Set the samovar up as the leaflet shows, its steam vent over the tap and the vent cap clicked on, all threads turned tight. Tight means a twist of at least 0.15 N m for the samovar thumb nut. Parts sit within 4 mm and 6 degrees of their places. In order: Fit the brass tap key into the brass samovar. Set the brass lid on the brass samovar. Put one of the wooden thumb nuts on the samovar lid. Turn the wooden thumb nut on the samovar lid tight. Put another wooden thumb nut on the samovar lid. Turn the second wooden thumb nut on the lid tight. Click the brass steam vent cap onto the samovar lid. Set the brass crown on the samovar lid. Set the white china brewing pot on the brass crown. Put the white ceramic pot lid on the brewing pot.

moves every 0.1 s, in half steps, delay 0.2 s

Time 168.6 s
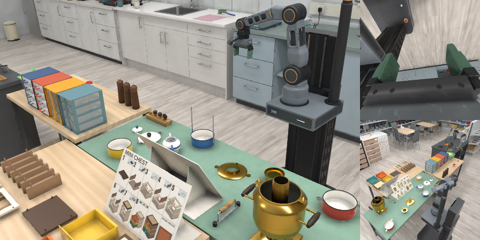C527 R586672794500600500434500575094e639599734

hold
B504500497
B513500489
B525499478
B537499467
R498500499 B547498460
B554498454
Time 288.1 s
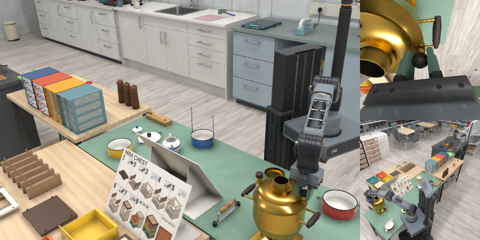C527 R589704503499600500568501426027e627639577

R500500500500608500500
R500500500500608500500
R500500500500610500500
R500500500500610500500
R500500500500608500500
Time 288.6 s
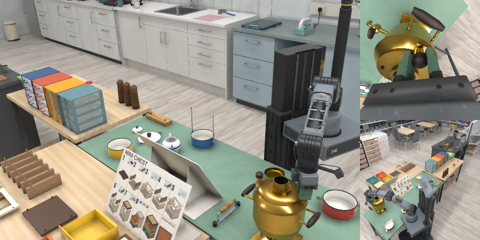C527 R589704503500600501471501404027e627639576

R500500500500608500500
R500500500500608500500
R500500500500608500500
R500500500500608500500
R500500500500608500500
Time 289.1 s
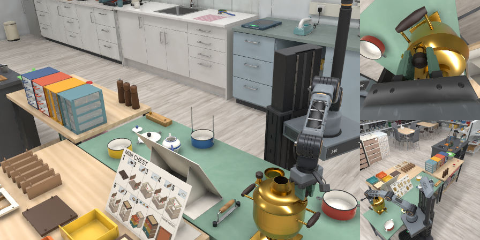C527 R589704503501600500403501477027e627639577

R500500500500608500500
R500500500500608500500
R500500500500610500500
R500500500500610500500
R500500500500608500500
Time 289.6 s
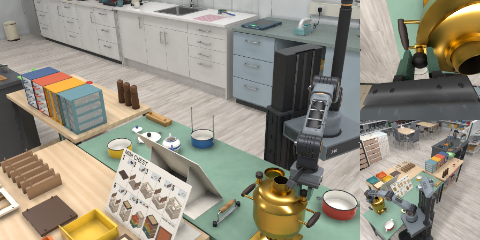C527 R589704503501600500431501573027e627639577

R500500500500608500500
R500500500500608500500
R500500500500608500500
R500500500500608500500
R500500500500610500500
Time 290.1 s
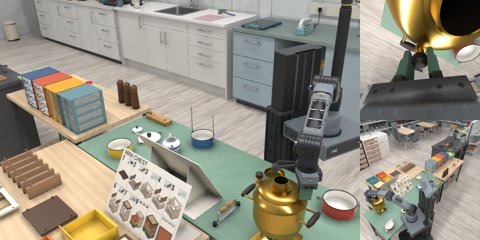C527 R589705503500600499528501596027e627639577

R500500500500610500500
R500500500500608500500
R500500500500608500510
R500500500500610500507
R500500500500594500500
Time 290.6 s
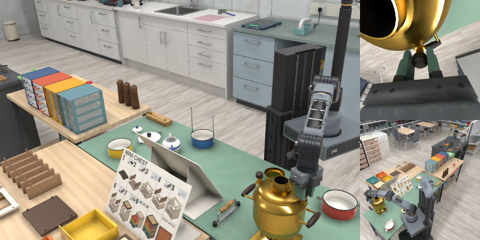C527 R589705503499600500597501524027e627639577

R500500500500516500500
R500500500500434500500
R500500500500398500500
R500498500500390500500
R500498500500390500500
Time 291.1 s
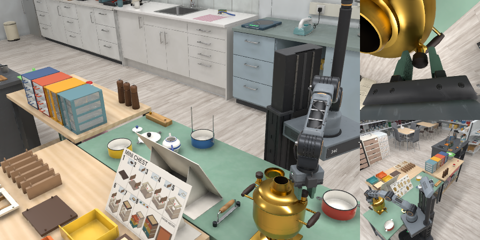C527 R589705503499600500595501530034e627639577

R500500500500392500500
R500500500500392500500
R500500500500390500500
R500500500500390500500
R500500500500392500500
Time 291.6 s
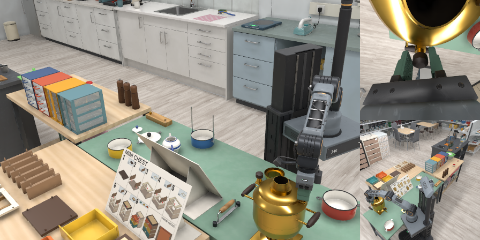C527 R589704503500600499511501599034e627639577

R500500500500392500500
R500500500502392501500
R500500500502390501500
R502500501500390500500
R502500501500392500500
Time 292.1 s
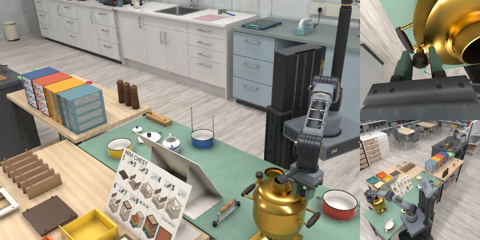C527 R589704503500600500426500567034e627639577

R500500500500392500500
R500500500500392500500
R500500500500390500500
R500500500500390500500
R500500500502392501500
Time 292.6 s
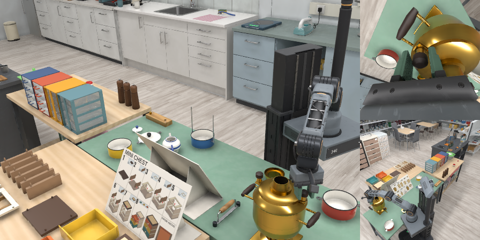C527 R589704503500600500405500470034e627639577

R500500500502392501500
R500500500500390500500
R500500500500392500500
R500500500500392500500
R500500500500390500500
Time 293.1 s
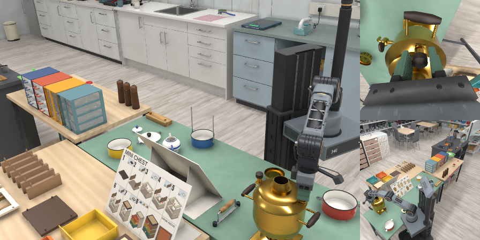C527 R589704503500600500478500402034e627639577

R500500500500390500485
R500500500500392500500
R500500500500400500500
R500500500500438500500
hold
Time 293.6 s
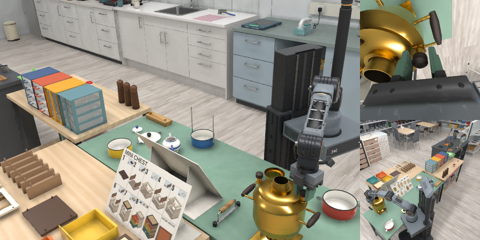C527 R589705503500600500572500431034e627639577

R500500500500498500500
hold
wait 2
R500500500500544500500
R500500500500586500500
R500500500500600500500
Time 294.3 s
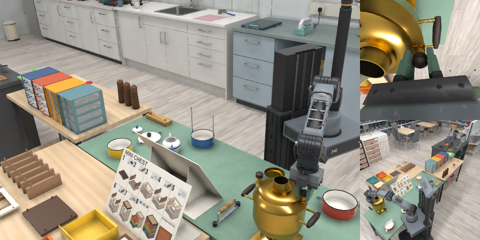C527 R589705503500600500569500427027e627639577

R500500500500600500500
R500500500500600500500
R500500500500602500500
R500500500500602500500
R500500500500602500500
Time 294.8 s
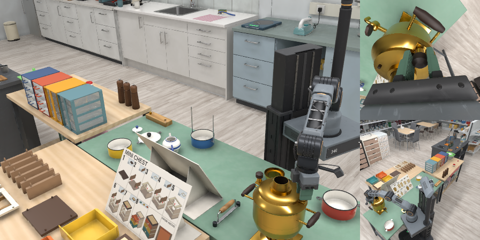C527 R589705503500600500479500402027e627639576

R500500500500602500500
R500500500500602500500
R500500500500600500500
R500500500500602500500
R500500500500602500500
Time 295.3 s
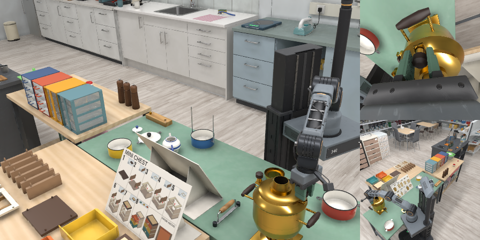C527 R589705503500600500407501463027e627639577

R500500500500600500500
R500500500500600500500
R500500500500602500500
R500500500500602500500
R500500500500602500500
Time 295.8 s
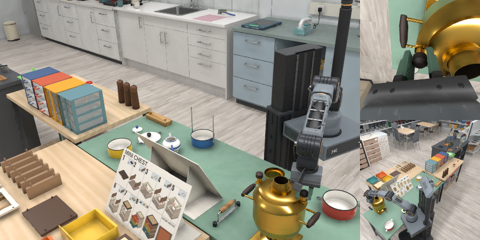C527 R589705503501600500417501556027e627639577

R500500500500602500500
R500500500500602500500
R500500500500600500500
R500500500500600500500
R500500500500602500500
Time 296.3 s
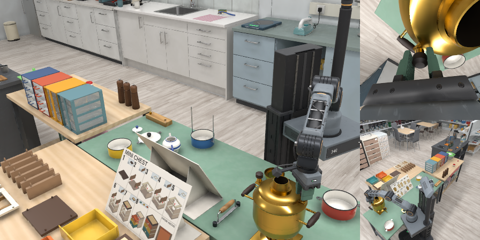C527 R589705503500600499499501600027e627639577

R500500500500602500500
R500500500500602500500
R500500500500602500500
R500500500500600500500
R500500500500602500510
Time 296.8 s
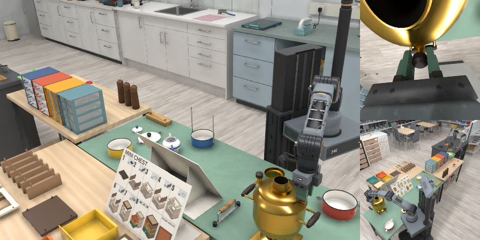C527 R589705503500600500588500548027e627639577

R500500500500602500507
R500500500500586500500
R500500500500512500500
R500500500500434500500
R500500500500398500500
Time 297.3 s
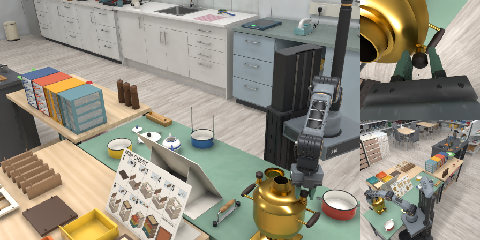C527 R589705503500600500600500500034e627639577

R500498500500390500500
R500498500500392500500
R500500500500392500500
R500500500500390500500
R500500500500392500500
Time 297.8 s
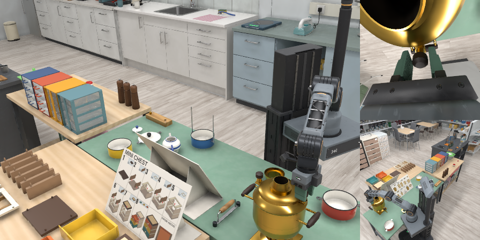C527 R589705503500600499550501586034e627639577

R500500500500392500500
R500500500500392500500
R500500500500392500500
R500500500500392500500
R500500500500390500500
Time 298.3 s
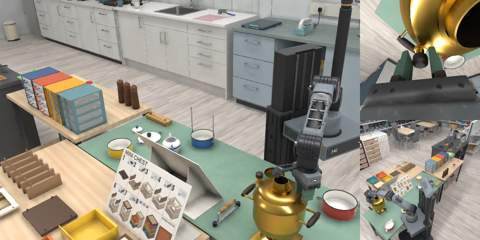C527 R589705503500600499460501592034e627639577

R500500500500392500500
R500500500500392500500
R500500503502390501500
R500500503502392501500
R500500500500392500500
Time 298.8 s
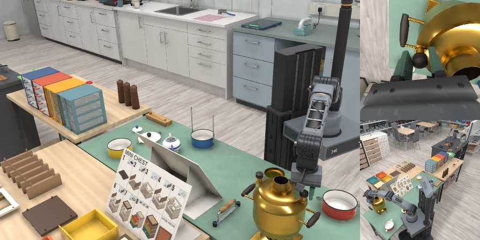C527 R589705503500600500401500511034e627639577

R501500498500392500500
R500500500500390500500
R500500500500392500500
R500500500500392500500
R500500500500390500500
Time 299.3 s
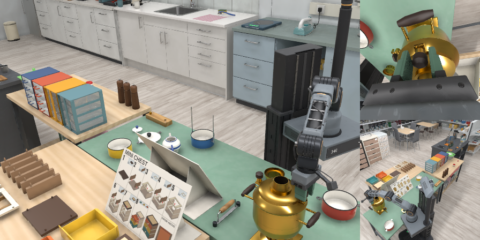C527 R589705503500600500440500420034e627639577

R500500500500390500500
R500500500500392500500
R500500500500392500485
R500500500500392500500
R500500500500398500500
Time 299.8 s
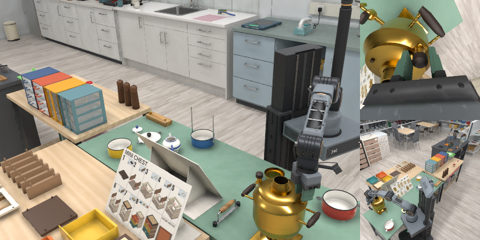C527 R589705503500600500540500408034e627639576

R500500500500436500500
hold
R500500500500498500500
R500500500500500500491
hold
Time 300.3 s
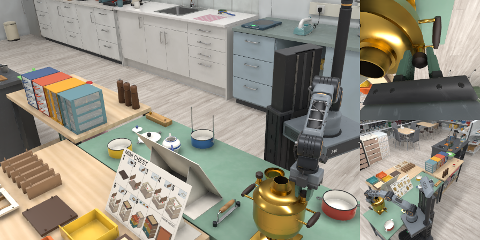C527 R589705503500600500578500438027e627639577

hold
R500500500500544500500
R500500500500588500500
R500500500500600500500
R500500500500600500500
R500500500500602500500
R500500500500602500500
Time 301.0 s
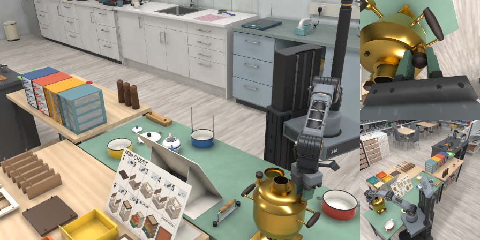C527 R589705503500600500518500402027e627639576

R500500500500600500500
R500500500500600500500
R500500500500602500500
R500500500500602500500
R500500500500600500500
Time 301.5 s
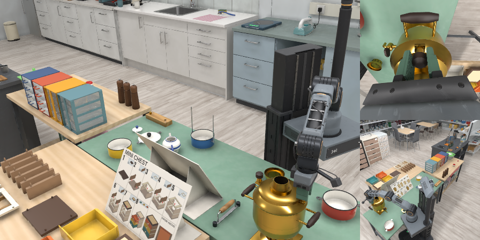C527 R589705503500600500422500438027e627639577

R500500500500602500500
R500500500500602500500
R500500500500600500500
R500500500500602500500
R500500500500602500500
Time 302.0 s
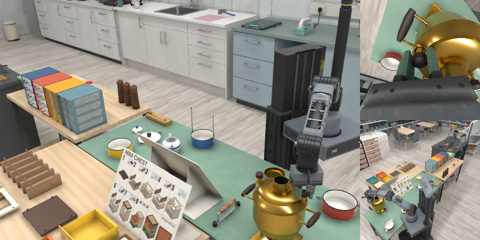C527 R589705503500600500402500520027e627639577

R500500500500602500500
R500500500500602500500
R498500499500602500500
R498500499500602500500
R498500499500602500500
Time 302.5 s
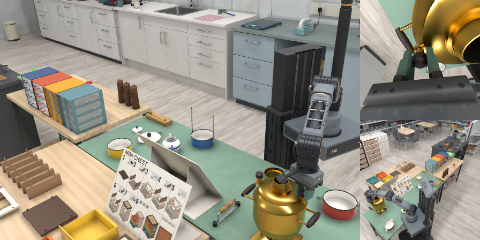C527 R589705503500600500462500593027e627639577

R500500500500600500500
R500500500500600500500
R500500500500602500500
R500500500500602500500
R499500502500602500500
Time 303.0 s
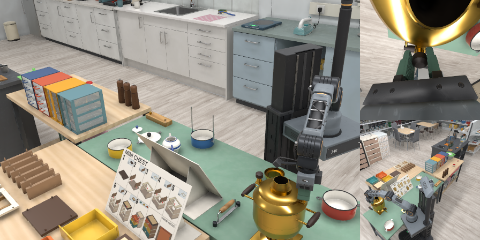C527 R589705503500600500555500583027e627639577

R499500502500600500500
R499500502500600500510
R499500502500602500507
R499500502500586500500
R500500500500512500500
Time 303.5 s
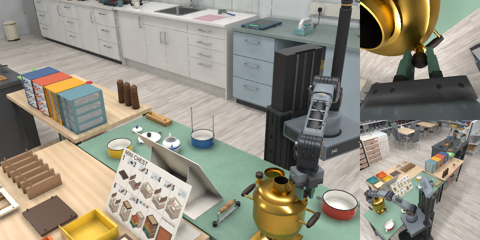C527 R589705503500600500600500500027e627639577

R500500500500432500500
R500500500500396500500
R500500500500390500500
R500500500500392500500
R500500500500392500500
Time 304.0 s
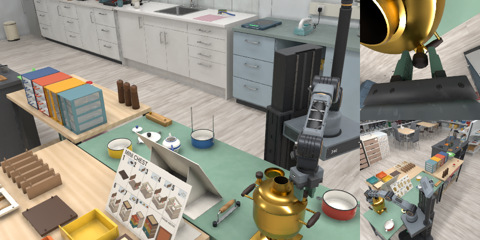C527 R589705503500600500587500549034e627639577

R500500500500392500500
R500498500500390500500
R500498500500390500500
R500500500500392500500
R500500500500392500500
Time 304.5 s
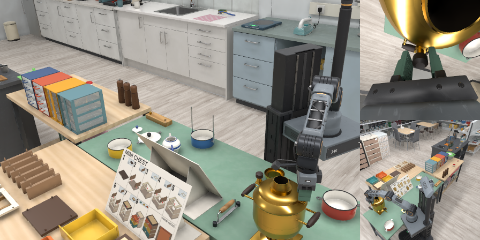C527 R589705503500600499490501600034e627639577

R502500501500392500500
R502500501500390500500
R500500500500390500500
R500500500502392501500
R500500500502392501500
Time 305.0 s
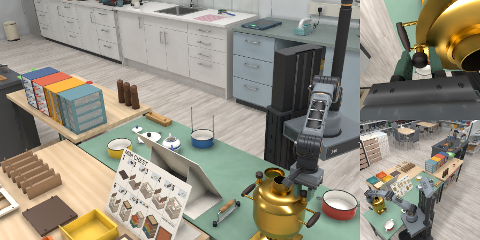C527 R589705503501600499414501551034e627639577

R500500500500392500500
R500500500500390500500
R500500500500390500500
R500500500500392500500
R500500500500392500500
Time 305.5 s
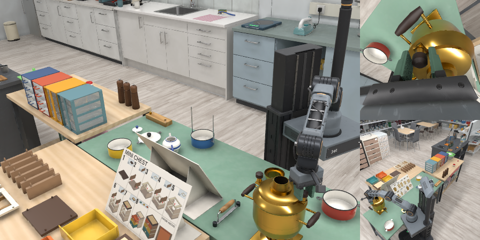C527 R589705503500600500418500442034e627639577

R500500500500392500500
R500500500500392500500
R500500500500390500485
R500500500500392500500
R500500500500398500500
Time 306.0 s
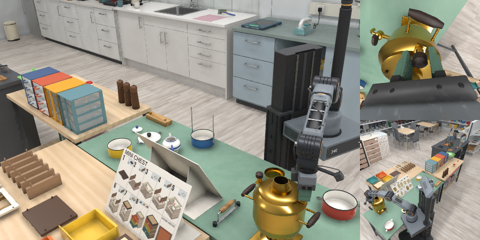C527 R589705503500600500498500400034e627639576

R500500500500438500500
hold
R500500500500498500500
R500500500500500500491
hold
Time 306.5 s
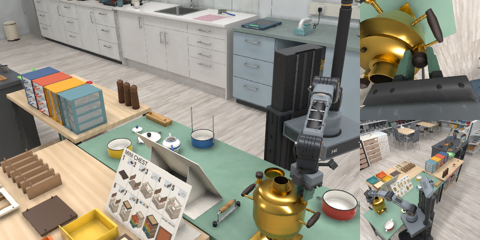C527 R589705503500600500546500411027e627639576

hold
R500500500500544500500
R500500500500586500500
R500500500500600500500
R500500500500602500500
R500500500500602500500
R500500500500600500500
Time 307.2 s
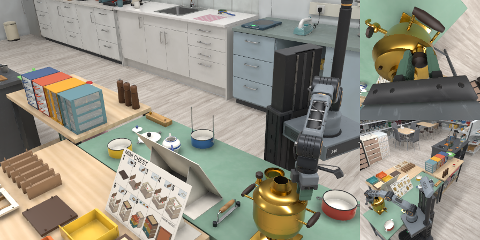C527 R589705503500600500476500403027e627639576

R500500500500602500500
R500500500500602500500
R500500500500602500500
R500500500500600500500
R500500500500600500500
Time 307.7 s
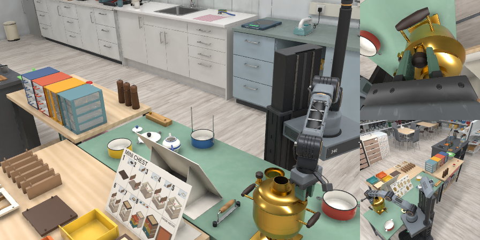C527 R589705503500600500406500466027e627639577

R500500500500602500500
R500500500500602500500
R500500500500602500500
R500500500500602500500
R498500499500600500500
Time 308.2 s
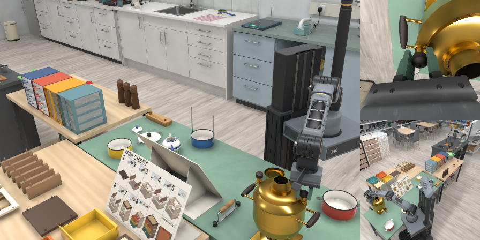C527 R589705503500600500419500559027e627639577

R498500499500602500500
R498500499500602500500
R498500499500592500500
R500500500500584500500
R500502500500582500500
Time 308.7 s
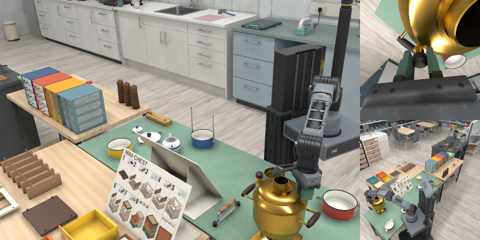C527 R589705503500600500498500600027e627639577

R500502500500576500500
R500502500500548500500
R500502500500520500500
hold
hold
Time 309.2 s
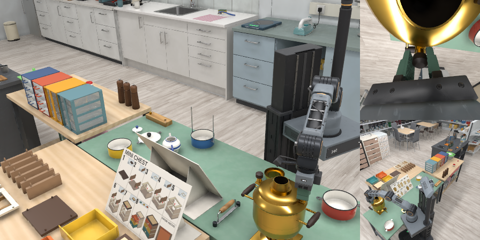C527 R589705503500600500547500588027e627639577

R501502498500500500513
hold
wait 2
R500500500
hold
hold
